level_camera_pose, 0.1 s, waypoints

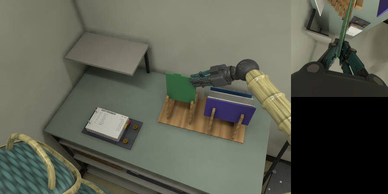R 140 847 692, -80 53 28, -33 1 -94, 12. Base. Camera 1213, -9 80 59, 99 11 0
R535712423420553528467501406012 B500500500

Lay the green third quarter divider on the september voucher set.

R534711424426562526467500406012
